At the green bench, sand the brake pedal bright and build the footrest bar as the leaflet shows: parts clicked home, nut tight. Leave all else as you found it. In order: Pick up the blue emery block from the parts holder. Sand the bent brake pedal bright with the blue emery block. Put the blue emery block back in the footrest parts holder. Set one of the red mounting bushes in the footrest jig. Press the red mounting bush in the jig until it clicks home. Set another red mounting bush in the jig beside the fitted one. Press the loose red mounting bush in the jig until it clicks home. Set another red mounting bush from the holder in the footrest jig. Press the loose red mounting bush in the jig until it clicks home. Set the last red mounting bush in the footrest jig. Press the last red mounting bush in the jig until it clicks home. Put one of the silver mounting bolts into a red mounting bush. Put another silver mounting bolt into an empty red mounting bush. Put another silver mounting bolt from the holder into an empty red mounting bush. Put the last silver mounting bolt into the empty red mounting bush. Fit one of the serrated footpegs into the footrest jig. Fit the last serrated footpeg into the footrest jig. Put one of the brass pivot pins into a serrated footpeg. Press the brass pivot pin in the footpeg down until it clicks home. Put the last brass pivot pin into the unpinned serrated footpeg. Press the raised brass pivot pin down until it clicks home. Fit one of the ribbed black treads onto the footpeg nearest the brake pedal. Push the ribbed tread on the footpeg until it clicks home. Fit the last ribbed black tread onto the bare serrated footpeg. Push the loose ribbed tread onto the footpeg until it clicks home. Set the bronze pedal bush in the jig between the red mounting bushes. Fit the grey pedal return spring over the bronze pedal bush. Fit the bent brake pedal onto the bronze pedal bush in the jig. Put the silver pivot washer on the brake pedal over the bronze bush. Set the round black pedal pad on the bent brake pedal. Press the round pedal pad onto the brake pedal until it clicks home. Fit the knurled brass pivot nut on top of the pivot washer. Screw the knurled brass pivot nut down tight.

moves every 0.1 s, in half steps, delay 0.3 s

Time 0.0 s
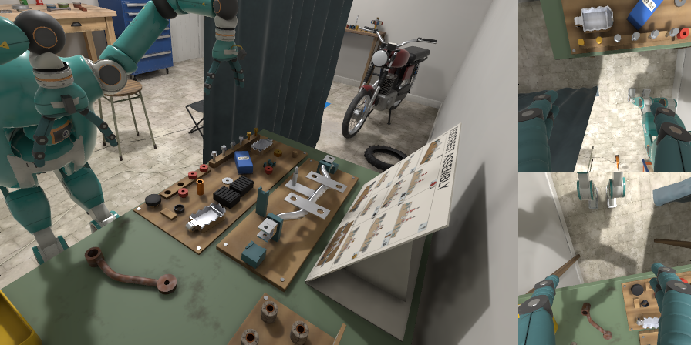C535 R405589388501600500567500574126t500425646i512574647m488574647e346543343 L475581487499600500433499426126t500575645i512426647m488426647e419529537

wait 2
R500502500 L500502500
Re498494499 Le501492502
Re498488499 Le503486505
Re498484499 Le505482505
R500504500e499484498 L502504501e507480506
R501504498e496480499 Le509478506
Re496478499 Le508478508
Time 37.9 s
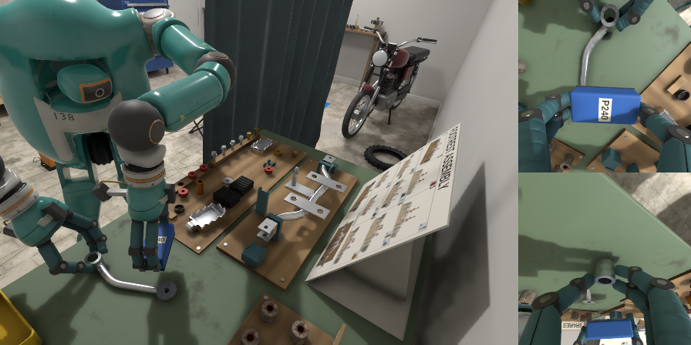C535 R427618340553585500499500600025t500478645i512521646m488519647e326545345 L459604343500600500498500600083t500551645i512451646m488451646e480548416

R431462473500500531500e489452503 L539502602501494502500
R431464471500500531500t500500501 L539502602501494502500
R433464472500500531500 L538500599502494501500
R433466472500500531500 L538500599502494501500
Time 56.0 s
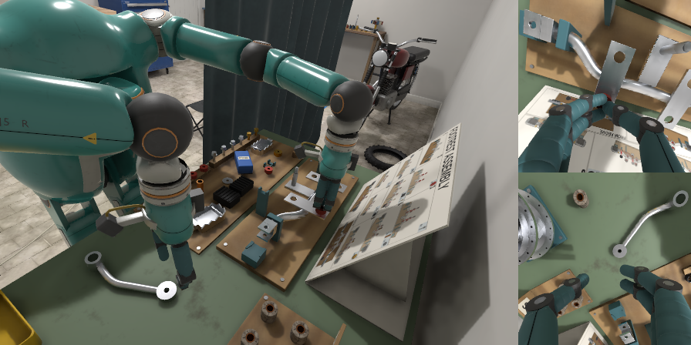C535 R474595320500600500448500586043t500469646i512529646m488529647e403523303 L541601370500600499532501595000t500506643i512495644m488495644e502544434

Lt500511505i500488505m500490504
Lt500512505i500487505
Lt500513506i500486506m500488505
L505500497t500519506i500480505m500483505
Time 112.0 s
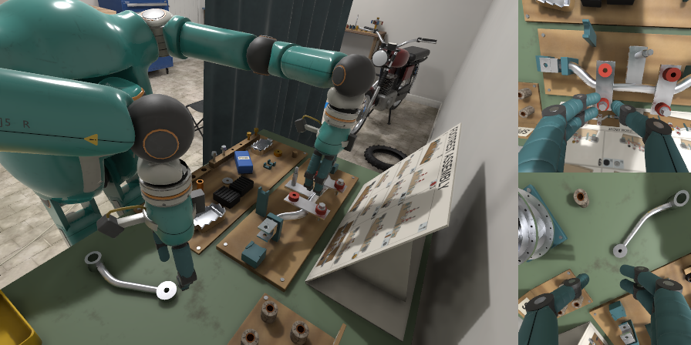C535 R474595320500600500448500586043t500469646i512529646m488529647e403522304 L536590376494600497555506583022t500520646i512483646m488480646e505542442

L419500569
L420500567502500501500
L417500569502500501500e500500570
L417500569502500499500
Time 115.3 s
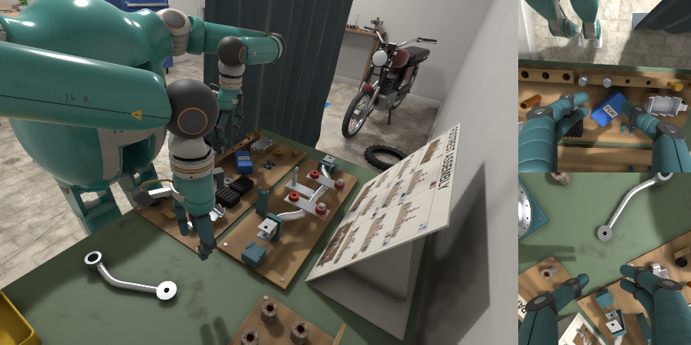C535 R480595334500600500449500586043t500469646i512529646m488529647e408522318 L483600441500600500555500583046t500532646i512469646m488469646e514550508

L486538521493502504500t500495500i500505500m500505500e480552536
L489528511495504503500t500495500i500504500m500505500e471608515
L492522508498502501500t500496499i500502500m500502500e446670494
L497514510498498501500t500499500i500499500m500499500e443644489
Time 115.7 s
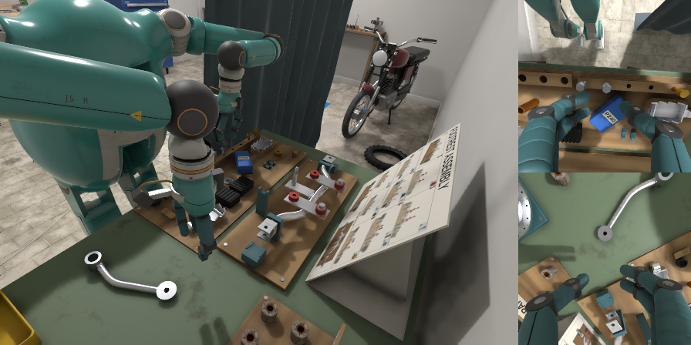C535 R479595334500600500449500586043t500469646i512529646m488529647e408522318 L482604443498600497555503583039t500529646i512473646m488473646e512552513

L500508508499496502500t500497499i500503499m500502499e468566496
Lt500500501i500500501m500501500
Lt500497500i500503500m500503500
Lt500501500i500501500m500500501
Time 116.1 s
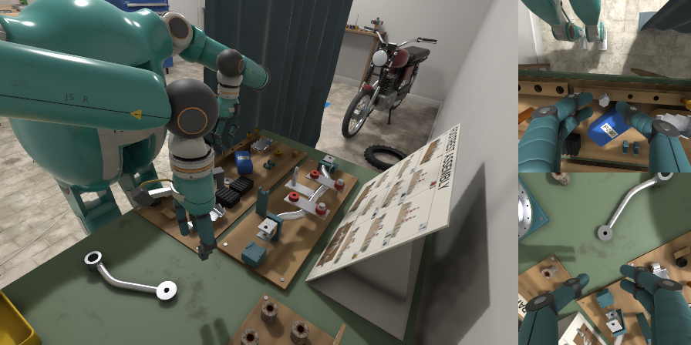C535 R480595334500600500449500586043t500469646i512529646m488529647e408522318 L480609445496600494555508583032t500524645i512475646m488475646e502582514

hold
L500502500t500495500i500505500m500505500
L500510500t500496500i500504500e501496502
L500514500501502498500t500496500i500504500m500505500e502490507
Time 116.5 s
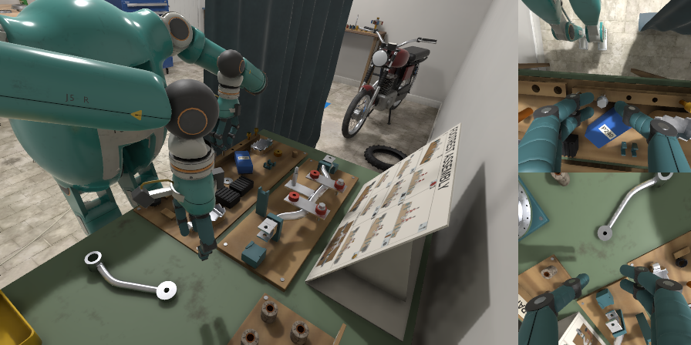C535 R479595334500600500449500586043t500469646i512529646m488529647e408522318 L480609445496600494555507583029t500524645i512478646m488477647e502582514

L500512500t500496500i500505500m500505500e505486505
L500506500500500500500t500496500m500505500e505486505
Lt500496500i500504500m500505500e503492503
Lt500496500i500505500m500505500
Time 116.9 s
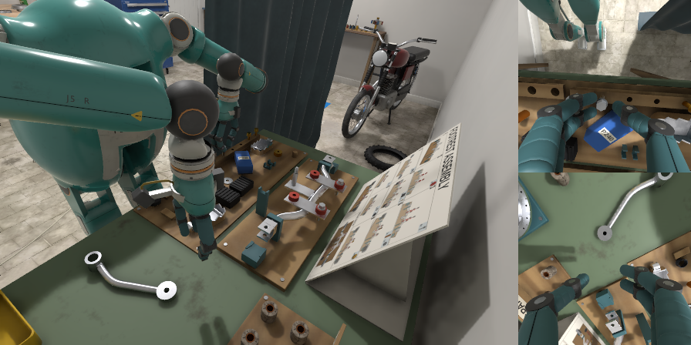C535 R480594334501600500449500586043t500469646i512529646m488529647e408522318 L480611445497600494556507583019t500518645i512482646m488483647e502580515

Lt500496500m500505500
Lt500496500i500505500m500505500
Lt500499499i500501499m500501499
Lt500496498i500503498m500503498
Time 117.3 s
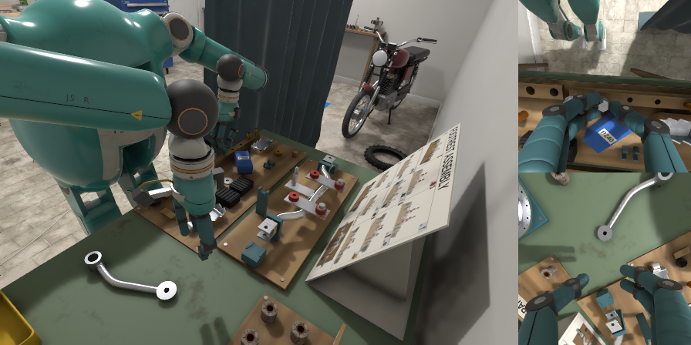C535 R480595334500600500449500586043t500469646i512529646m488529647e408522318 L480612445496600494556507583010t500514645i512487647m488488647e503579516

Lt500492496i500505497m500505497
Lt500495498i500503499m500503499
hold
hold
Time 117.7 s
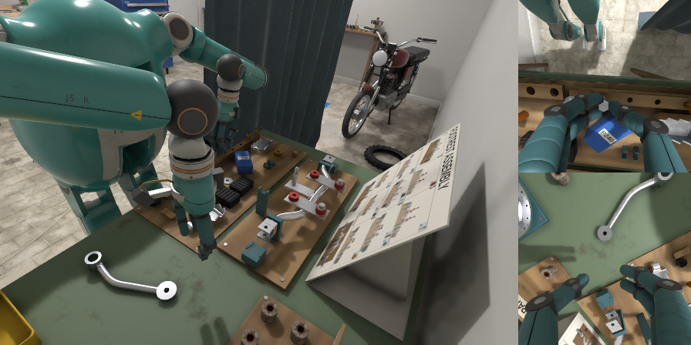C535 R479595334500600500449500586043t500469646i512529646m488529647e408522318 L480612445496600494556507583007t500513645i512488646m488490646e503579516

L501490498i500503499e491522487
L501480498e486538475
L500482500i500504499m500503499e493524481
L500490500t500496499
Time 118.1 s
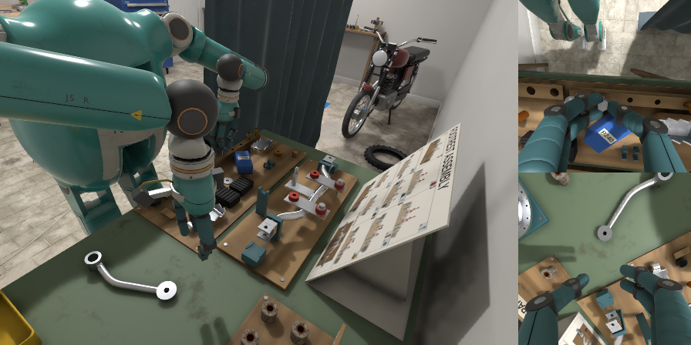C535 R479595334500600500449500586043t500469646i512529646m488529647e408522318 L480611445496600494556507583005t500512644i512488646m488490646e503579516

L500496500i500505499m500504499
Lt500494498i500505498
Li500506498m500505499
Lt500494498m500505498
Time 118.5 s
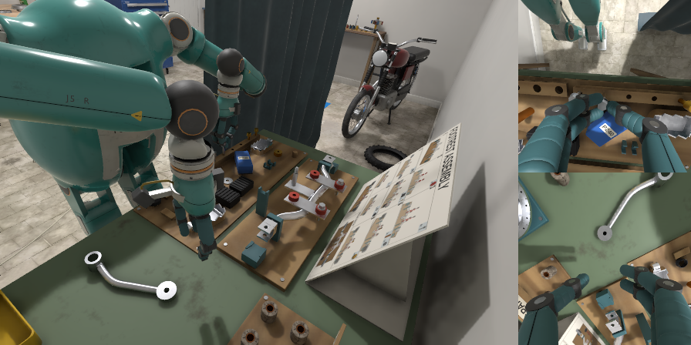C535 R479595334500600500449500586043t500469646i512529646m488529647e408522318 L480608445496600494555507583003t500511644i512490646m488491646e501584512

hold
L500492500503500503500
L500484500505500505500t500493497e516476496
L502478499503500505500e523460500
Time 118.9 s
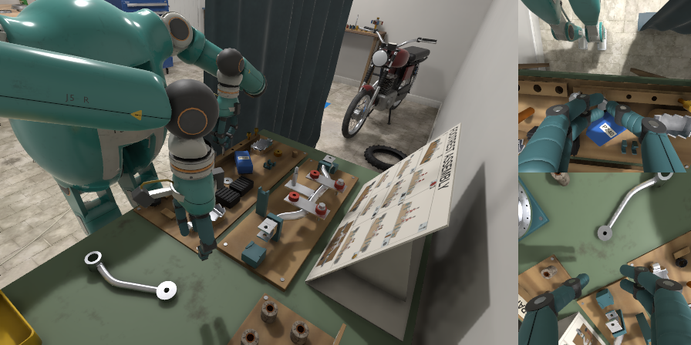C535 R479595334500600500449500586043t500469646i512529646m488529647e408522318 L480608445496600494556507583002t500510645i512490646m488492646e501584512

L505472497e524450502
L520472487e527442499
L544470475e530430498
L564476461e529426493
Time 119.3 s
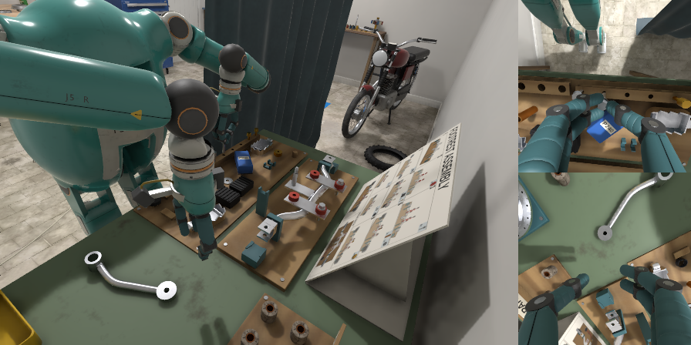C535 R479595334500600500449500586043t500469646i512529646m488529647e408522318 L480604445493600497555506583002t500510644i512490646m488492646e506576511

L577476452498500499500e526422486
L581476451e522428481
L583478452e518454472
L581478451499500498500e514464464
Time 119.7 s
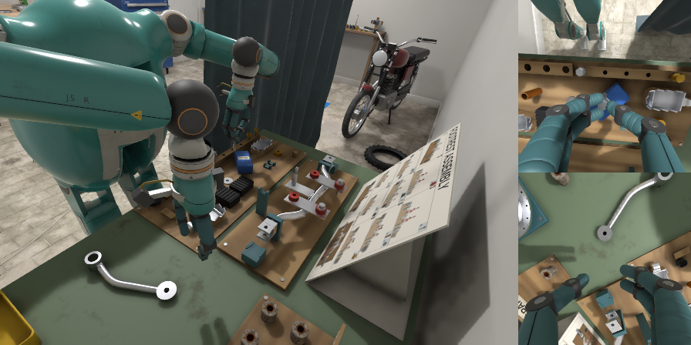C535 R480595334500600500449500586043t500469646i512529646m488529647e408522318 L493598437493600497555506583002t500510644i512490646m488492646e512560509

L582480450497500497500e513468460
L584476450e512474456
L581478451
L581476451499498498500
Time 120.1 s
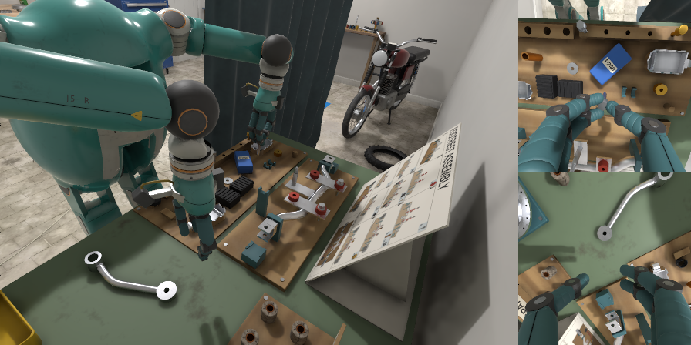C535 R480595334500600500449500586043t500469646i512529646m488529647e408522318 L509594427494600496556507583002t500510644i512490646m488492646e515553504

L581478453
L578480455499500496500
L574480456
L564482463499500498500
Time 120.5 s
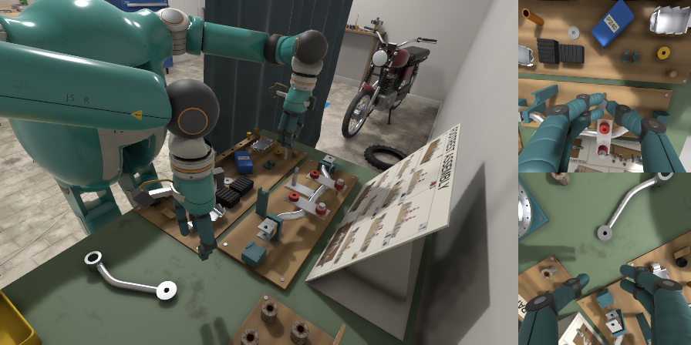C535 R480595334500600500449500586043t500469646i512529646m488529647e408522318 L529588415494600495555507583002t500510644i512490646m488492646e517548489

L549486472
L527494484
hold
L500500500
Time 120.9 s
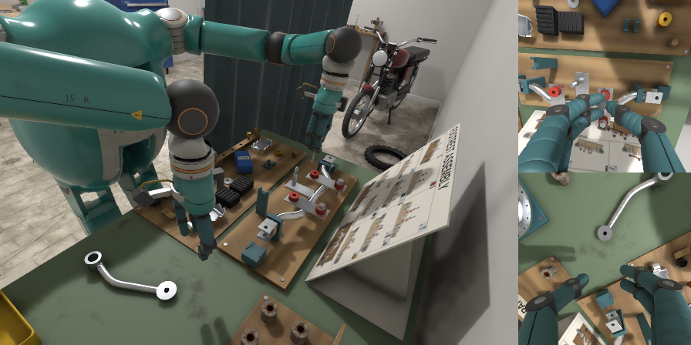C535 R480595334500600500449500586043t500469646i512529646m488529647e408522318 L542585407495600495555507583002t500510644i512490646m488492646e517545479

L500500500
hold
hold
hold
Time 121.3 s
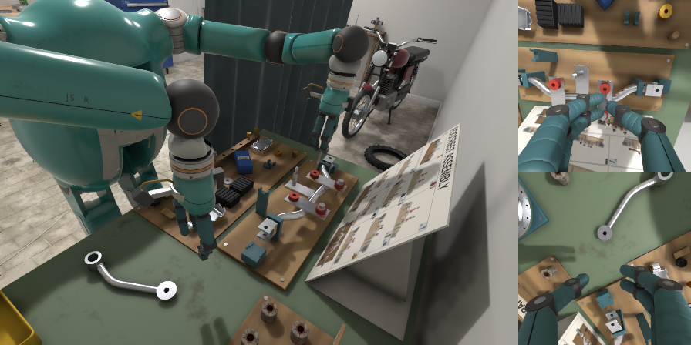C535 R480595334500600500449500586043t500469646i512529646m488529647e408522318 L544584406496600494555507583002t500510644i512490646m488492646e517544475

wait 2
L500512500
L499526498499500502500
L499530498
L500524500499500502500
L500520500
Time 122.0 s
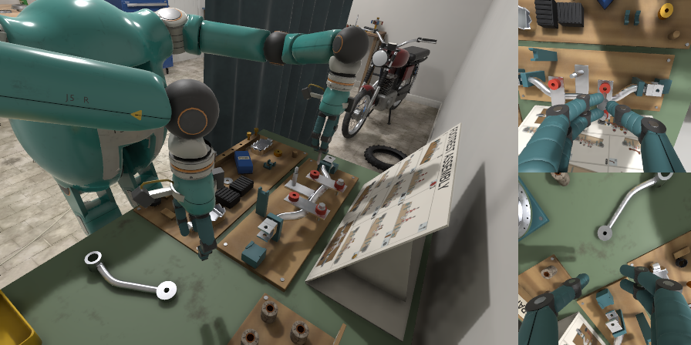C535 R479595334500600500449500586043t500469646i512529646m488529647e408522318 L544585406496600494555507583002t500510644i512490646m488492646e517544476

L500518500
L500510500
hold
hold
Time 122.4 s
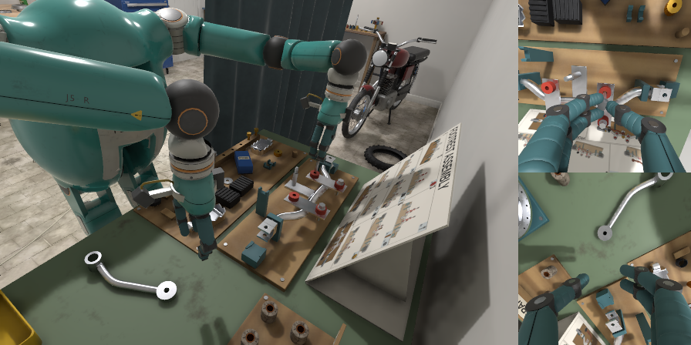C535 R479595334500600500449500586043t500469646i512529646m488529647e408522318 L544591405494600494555508583002t500510644i512490646m488492646e516548476

L500510500
L500520500
L500528500
L500528500
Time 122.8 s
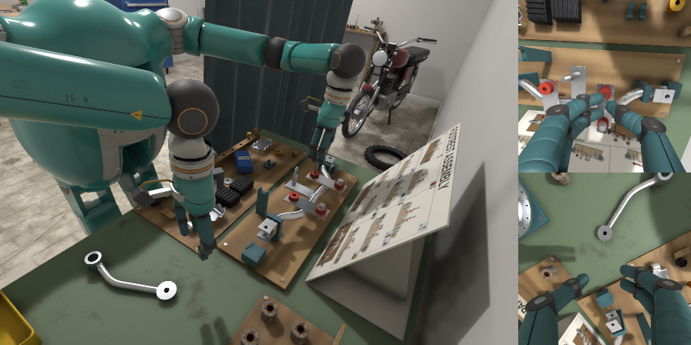C535 R479595334500600500449500586043t500469646i512529646m488529647e408522318 L544592405494600494555508583002t500510644i512490646m488492646e516548476

L500524500
L500518500
L500512500
hold
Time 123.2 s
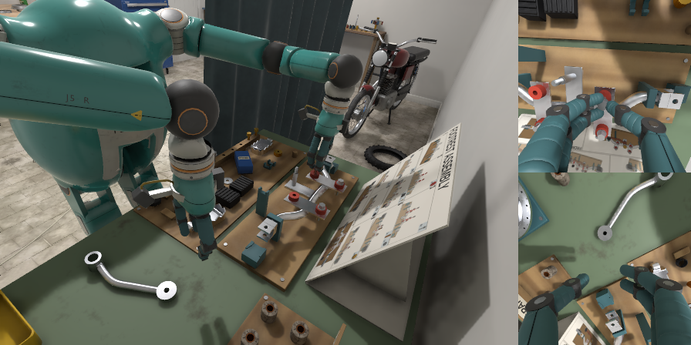C535 R480595334500600500449500586043t500469646i512529646m488529647e408522318 L544599405494600494555508583002t500510644i512490646m488492646e516551476

hold
hold
L500498500t500497499i500503499m500502499
L500496500t500501500i500501500m500501500
Lt500502500i500498500m500499500
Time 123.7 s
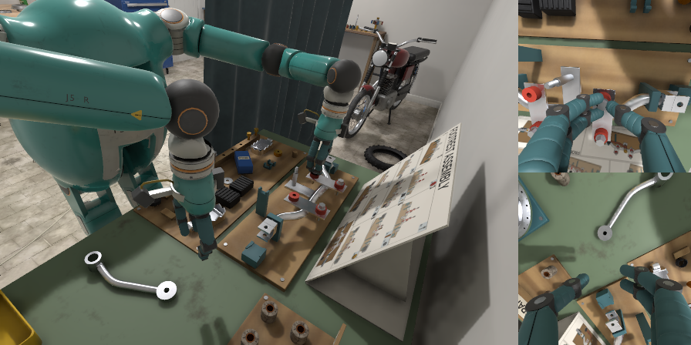C535 R480595334500600500449500586043t500469646i512529646m488529647e408522318 L544600405494600494555508583002t500510644i512490646m488492646e516552476

L498492501t500503500i500497500m500497500
L486474505t500503500i500496500m500495500
L468454510t500507500i500491500m500489500e504476522
L440458523502500499500t500516500i500484500m500482500
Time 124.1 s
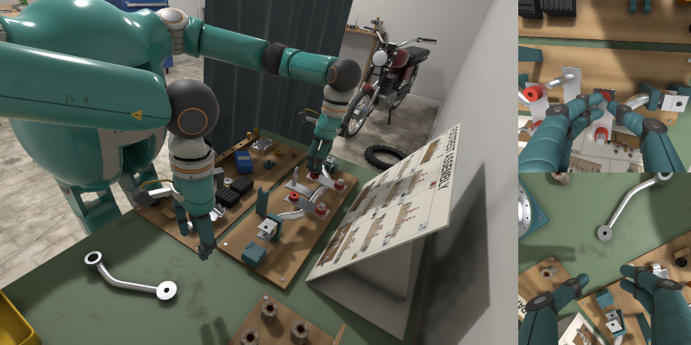C535 R480595334500600500449500586043t500469646i512529646m488529647e408522318 L544599405494600494555508583006t500513645i512489646m488491646e516552477

L417474532t500516500i500484500m500483500
L406492535502500499500
L403496536504500499500t500505500
L404498534504500499500e500490539
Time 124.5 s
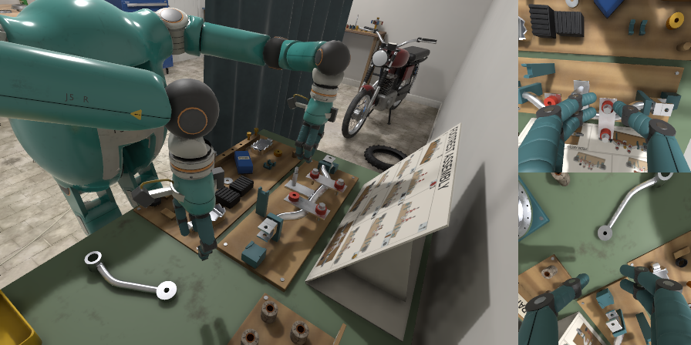C535 R479595334500600500449500586043t500469646i512529646m488529647e408522318 L532591410496600495555507583035t500527645i512475646m488475646e517549484

L403500536e500476537
L403502536502500501500e498484531
L403502536502500499500
L404502534502500499500
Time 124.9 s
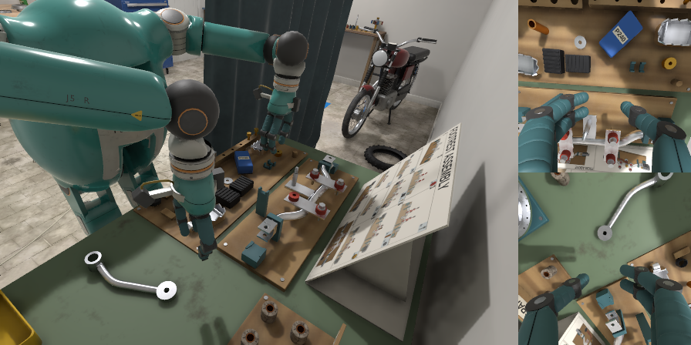C535 R479595334500600500449500586043t500469646i512529646m488529647e408522318 L511591418498600497555504583045t500531645i512470646m488470646e517547494

L404508534504500501500
L408518533504500501500
L419530530502500499500
L438538523
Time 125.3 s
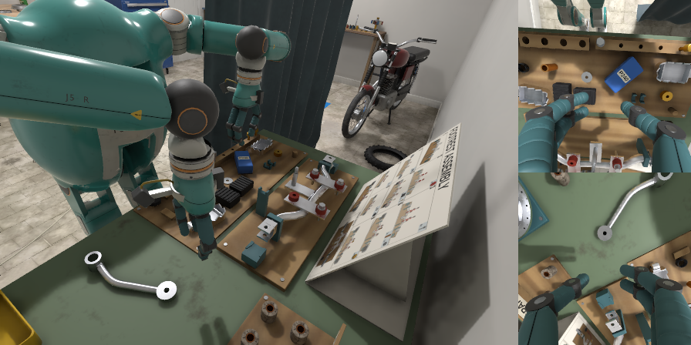C535 R479595334500600500449500586043t500469646i512529646m488529647e408522318 L493591425500600498555502583045t500531645i512470646m488470646e516546497

L457538515502500501500
L477524508
hold
hold
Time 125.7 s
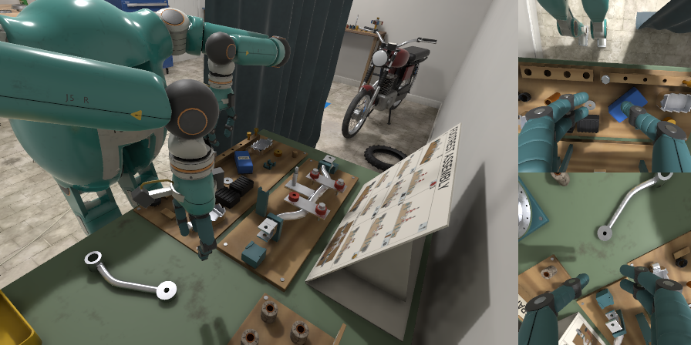C535 R479595334500600500449500586043t500469646i512529646m488529647e408522318 L477598432501600500555500583045t500531645i512470646m488470646e516550495

hold
hold
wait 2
L498514506497500503500t500496500i500504500m500504500
L497528512493500504500
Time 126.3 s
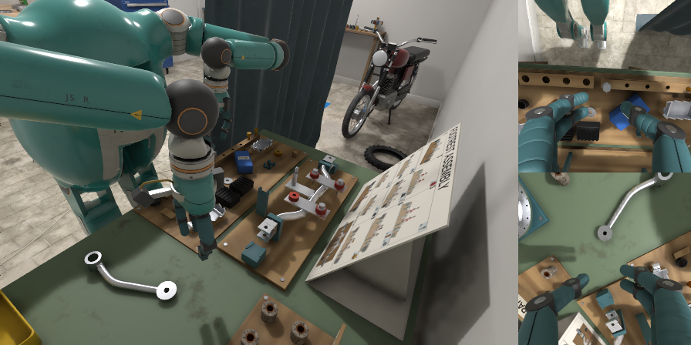C535 R480595334500600500449500586043t500469646i512529646m488529647e408522318 L475600432500600500555500583045t500531645i512470646m488469646e516552494

L496538515493500504500t500496500i500504500m500504500
L494542513493500504500t500496500i500504500m500504500
L496538507t500496500i500504500m500504500
L499528504t500496500i500504500m500504500
